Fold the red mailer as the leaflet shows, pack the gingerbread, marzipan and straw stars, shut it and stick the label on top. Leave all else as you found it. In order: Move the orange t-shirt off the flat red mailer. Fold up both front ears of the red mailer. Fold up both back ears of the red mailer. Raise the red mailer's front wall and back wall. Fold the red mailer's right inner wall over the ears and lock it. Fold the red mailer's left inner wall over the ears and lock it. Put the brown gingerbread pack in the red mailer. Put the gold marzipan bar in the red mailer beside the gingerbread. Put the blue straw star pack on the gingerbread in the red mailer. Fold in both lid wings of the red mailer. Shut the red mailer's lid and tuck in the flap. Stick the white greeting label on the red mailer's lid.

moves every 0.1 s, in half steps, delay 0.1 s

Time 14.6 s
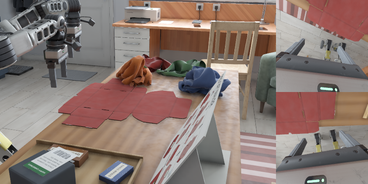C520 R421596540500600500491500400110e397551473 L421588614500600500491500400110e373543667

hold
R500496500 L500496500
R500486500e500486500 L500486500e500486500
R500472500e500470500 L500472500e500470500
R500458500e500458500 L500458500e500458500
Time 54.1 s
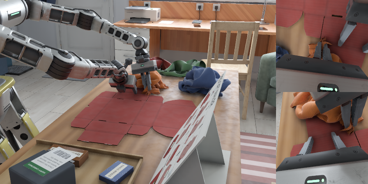C520 R483628603520569569596499473062e431570510 L507626600518594470407527527007e433552639

L519480500
L519478500
L519478500
L519478500
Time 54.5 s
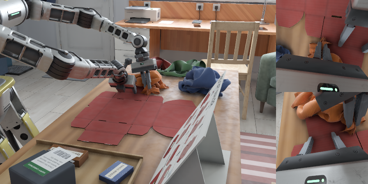C520 R483628603520569569597499474062e431570510 L507624600519593470408527527007e433550640

L519476500
L519474500
hold
hold
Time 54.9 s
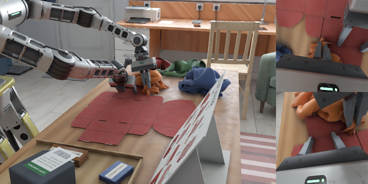C520 R483628603520569569597499474062e431570510 L506623600518594470408527527007e433549641

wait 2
R493550481 L512488500
R493540481 L500496500
R497528483 L493498500
R495514485489502505500 L489498502
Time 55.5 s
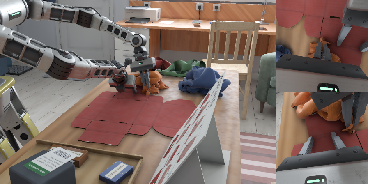C520 R483628602519570569597499474062e431570509 L505624600520593470408528527007e432549643

R491504477492510504500 L492496502498500496500
R485498471495520504500
R487496472498528503500e515480459
R488494478498532503500 L499498502500500500500
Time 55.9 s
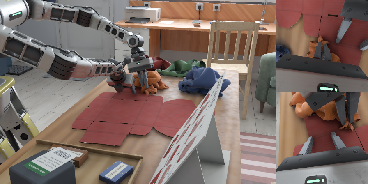C520 R482627599523572565594499467062e433568504 L504624600521592469408530526007e430549646

R488494482499534502503 L487500501502508504500
R487492484499534502503 L474500500502518508500
R487492487502536501500 L465498499502522508500
R487492487500536500500 L462500499503524509500
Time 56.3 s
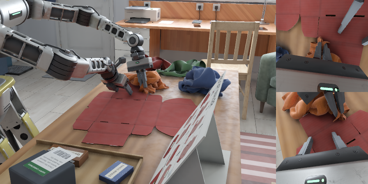C520 R479626595537573557584500446065e434568498 L501623600517593468409527532007e430548646

R486496488500534500500 L461500498502526511500
R485498490501534498500 L462498496502526511500
R481502492501534498500 L461498498502526511500
R482500495500532500500e487518516 L462496499502526511500e502490501
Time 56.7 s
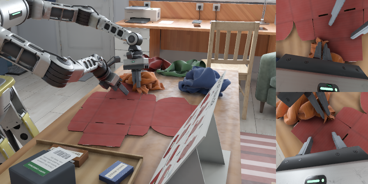C520 R476624593551573546567500426065e431573498 L493623600504595468415520549007e429548648

R489502495500520500500e495508511 L465498499503524509500
L471498500503520509500
L481500500501512506500
R500500500500500500500
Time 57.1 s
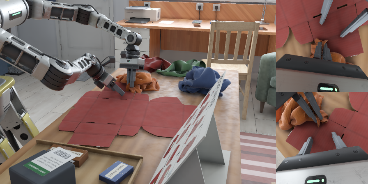C520 R473624592558572538555500416065e429576500 L485622600492595471423513563007e429547648

hold
hold
hold
hold
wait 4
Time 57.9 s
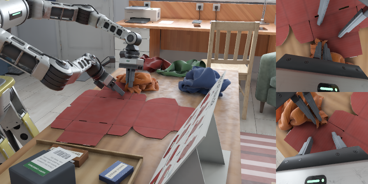C520 R473624592558572538555500416065e429576500 L485622600491595471424513564007e429547648

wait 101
R501506503500500500508 L498500499502504504500
R501512506500500500515 L497502498504510508500
R501514506 L498504496505512511500
R503514507 L498502496505510511500
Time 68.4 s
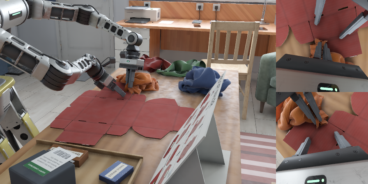C520 R474626592558572538555500416080e428576501 L484622600488595473426510567007e430547646

R517514511500502500500 L495502497505510511500
R530514517 L495502497505510511500
R533512519
R532512516
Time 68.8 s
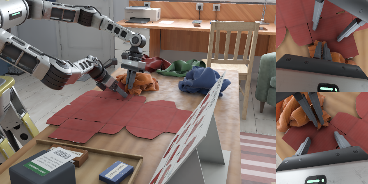C520 R476627595558572538555501416080e428576505 L484623599480595478430502572007e433548641

R528516511
R521518504 L492496495498502503500
L491488492
L490480489
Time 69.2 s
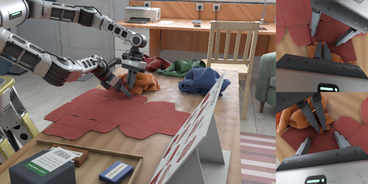C520 R480628598557572539555501417080e428575509 L484623600480596479431502572007e434548640

L492474490
L493468488
L493464488
L492460487
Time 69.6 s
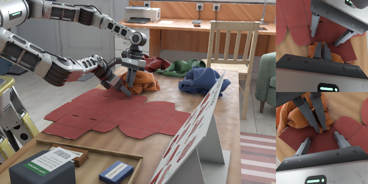C520 R480627598557572540556502417080e428575508 L484621599480596480431501572007e433546641

L494458487
L495456485
L497454483
L498452482
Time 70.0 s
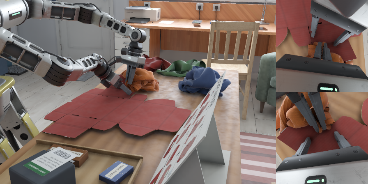C520 R480625599557571541556503417080e428575508 L484617600480596481431500573006e433545642

L498456482
hold
hold
hold
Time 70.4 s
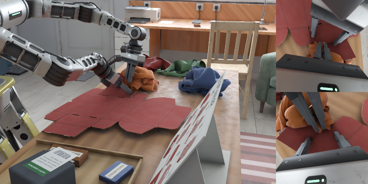C520 R480624599558570542556503417080e429575507 L484615599480596481431500573006e433544643

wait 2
L498482482
L498496482e505498492
L497506483
L495508485
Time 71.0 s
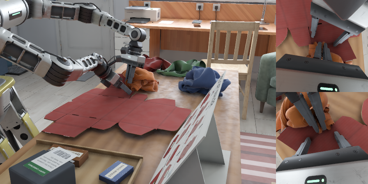C520 R480625599557571541555503417080e428575508 L484617599480596481431500573006e433544642

R504526491 L495512485
R496512488 L494512487
R488494482 L495510489
R479478481 L496510495
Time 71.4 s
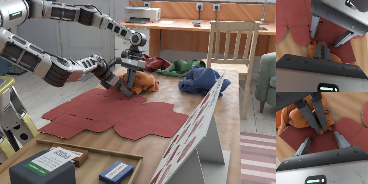C520 R479627597558572539555502416080e428576507 L484622598480596479431501573006e434547640

R473466480e511490472 L498512499
R472464481 L500512500
R482478488 L500508500
hold
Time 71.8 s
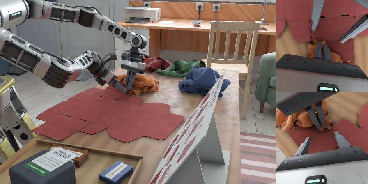C520 R474621593558572538554500416080e430574501 L483624597478595478431501573006e434548639

L499504502
hold
hold
hold
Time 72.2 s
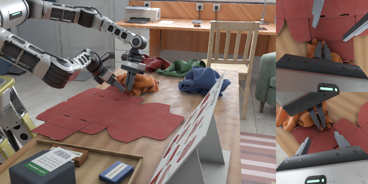C520 R473620593558572538554500416080e430574501 L483625597478595478431501573006e434549639

hold
hold
R505500503500510500500 L501500498500512500500
R513502506500520500500 L502498497502526501500
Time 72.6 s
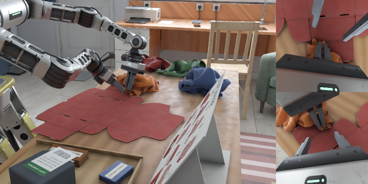C520 R473620592558572537554500416080e430574501 L483625597478595478432501573006e434549639

R513502509500524500500 L502498497502532501500
R513504506500526500500 L504498498500532500500
R512502508500526500500 L504498498500532500500
R516504508498524499500 L502500497502532501500
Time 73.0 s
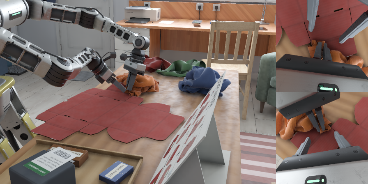C520 R476621594564572526537500407080e428575508 L484624597473595484450500587006e436549635

R523510508 L502498497502530501500
R529518510501504498500 L504498498500528500500
R526524508 L503498499500518500500e506492487
R516528505500500500500 L500500500500508500500
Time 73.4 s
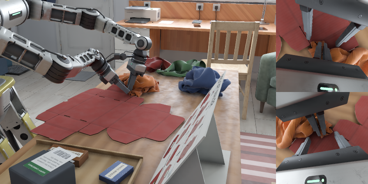C520 R482623596566572520529500404080e426575515 L484624596470595491470500595006e438550630

R506526502 L500500500
R502522501
R501518498
L501500498500500500500
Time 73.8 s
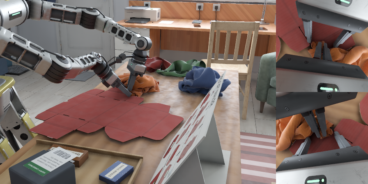C520 R483627597567571520529500404080e425576518 L484624596470595491471500596006e438549629

hold
hold
L501488498
L501478496
R499514497 L502472494
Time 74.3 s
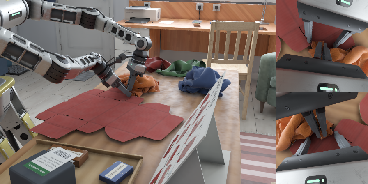C520 R483627597567571521529500404080e425576518 L484624596470595492471499596006e438548629

R499514494 L501468491
R499514494 L502464489
R498516492 L502460489
R498518492 L505456489
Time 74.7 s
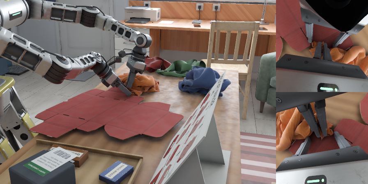C520 R483626597567571521529501404080e425576517 L484620596470595492471498596006e438547630

R498522492 L505454489
R498526492 L503454488
L504452486
L507442486
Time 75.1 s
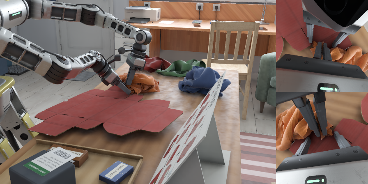C520 R483623596568570521529501404080e425576516 L483616595470595493471498596006e438545631

L507442486
L508454488
hold
hold
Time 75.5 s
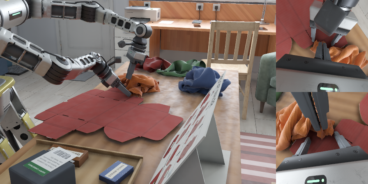C520 R483626596567571521529500404080e425576516 L484609593470595492471499596000e439542632

L499510502
hold
hold
L500502500
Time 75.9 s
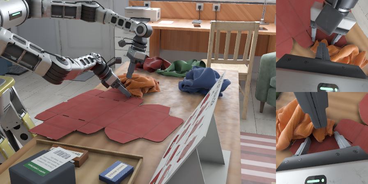C520 R483627596567571521529500404080e425576516 L484609593470595491471500596000e439542632

R500500500500500500500 L500500500
hold
hold
hold
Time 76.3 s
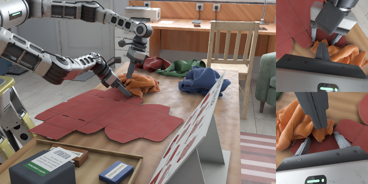C520 R483626596567571521529500404080e425576516 L484609593470595491471500596000e439542632

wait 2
R484484492
R467466481498498503500
R467466471495488508500
R473478465490476512503 L500500500501498498500
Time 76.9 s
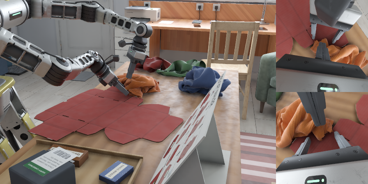C520 R479623594566572521530500404080e426577513 L484609593470595491471500596000e439542632

R479492460487472516500 L502502504504488493500
R481500456486472517504 L502502508508478488500
R482502455485472519500 L502500511512474486500
R482504455485470519505e516478453 L503500509513472484528
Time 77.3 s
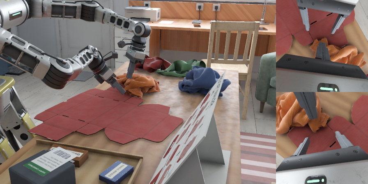C520 R474620586554580525547496412087e430575501 L484609594475597492463498593000e438541635

R484504456486470517500e515478455 L503502509513472484500
R484504456486472517504e510480459 L502502511512472486540
R484506456486472517500e508482462 L503500509510472485532
R484508456486472517504 L503500509511472483540
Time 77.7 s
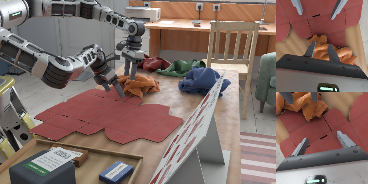C520 R470621576537589527565495425096e432571491 L485609596487599497444495583044e435539640

R485514457486472517500 L503502509513474484531
R483518460486472517500 L503500509512474486526
R485526464487474516500 L503500509512472486500
R486532470490478512500 L502500511512472486500
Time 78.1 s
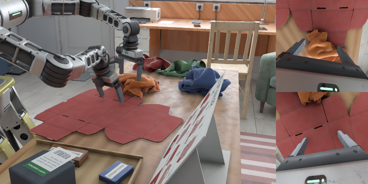C520 R467624567520595523580497440100e433568485 L486609598499600504428496570110e434537642

R489532476495488508500 L503502509512472486500e499488502
R489528483 L502502508512474486500
R494518491 L501500506507484490500
L501500503
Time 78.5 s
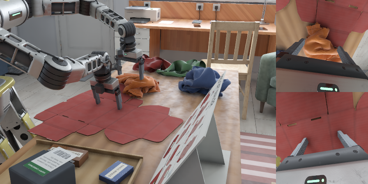C520 R465629562513597521586500449100e433569483 L486609600508599513415499553110e434535643

hold
hold
hold
L504526498503500499500
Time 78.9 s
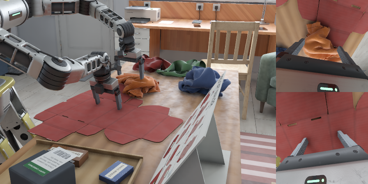C520 R465629562513597522586500449100e432569483 L486609601509599514414500551110e434535643

L508552498505500496500
L509564504506502494500
L512560508504502493500
L512550510503502495500
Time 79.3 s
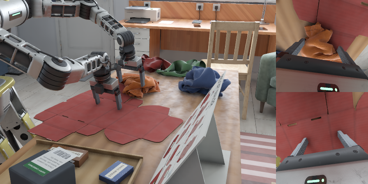C520 R465629562513597522586500449100e432569483 L488620601512598518414501552110e435539640

L511536509503500495500
L504520508502500497500
hold
hold
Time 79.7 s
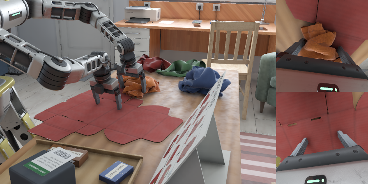C520 R465629562513597522586500449100e432569483 L489626603515597519415503552110e435543639

L502502501500500500490
L502502501500500500490
L501502498500500500490
L501502498500500500490
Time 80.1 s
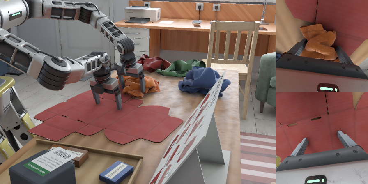C520 R465629562513597522586500449100e432569483 L489626603514597520414502552091e435544639

L501502498498500499490
hold
L502500501500500500497
hold
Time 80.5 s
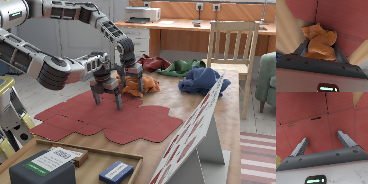C520 R464629562513597522586500449100e432569483 L489626603515597519415503552078e435544639

hold
L500502500500500500490
L500502500500500500490
L501502498500500500490
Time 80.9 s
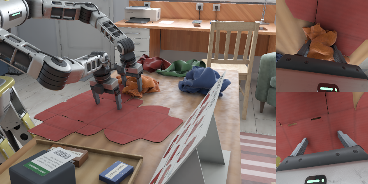C520 R464629562513597522586500449100e432569483 L489626603514597520415502552068e435543639

L501502498500500500490
L500502500500500500491
hold
hold
